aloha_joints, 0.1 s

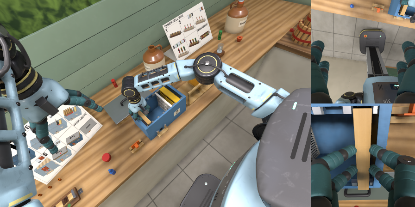R joints 101 10 -114 59 112 -77 -36, 580 -66 1003, 1 1 -100, 17 99 1, 16, tips 19 -16 130, 19 16 131, -19 16 131, -19 -16 131. L joints 145 15 -120 50 -42 115 -58, 478 162 1378, 0 0 -100, 0 -100 0, 112, tips 19 66 131, 19 -66 131, -19 -66 131, -19 66 131. Torso joints 750. Base. Camera 178 133 1673, 46 -36 -81, -75 -64 -15
[2.530, 0.268, -2.092, 0.878, -0.736, 2.012, -1.017, 1.00, 0.019, 0.066, 0.131, 0.019, -0.066, 0.131, -0.019, -0.066, 0.131, -0.019, 0.066, 0.131, 1.770, 0.172, -1.995, 1.024, 1.951, -1.336, -0.637, 0.15, 0.019, -0.016, 0.130, 0.019, 0.016, 0.131, -0.019, 0.016, 0.131, -0.019, -0.016, 0.131, 0.750, 0.000, 0.000, 0.000]

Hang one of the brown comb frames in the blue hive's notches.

[2.530, 0.267, -2.092, 0.879, -0.735, 2.012, -1.016, 1.00, 0.019, 0.066, 0.131, 0.019, -0.066, 0.131, -0.019, -0.066, 0.131, -0.019, 0.066, 0.131, 1.752, 0.272, -1.960, 1.116, 1.960, -1.246, -0.650, 0.01, 0.019, -0.006, 0.126, 0.019, -0.002, 0.123, -0.019, -0.002, 0.123, -0.019, 0.002, 0.122, 0.750, 0.000, 0.000, 0.000]
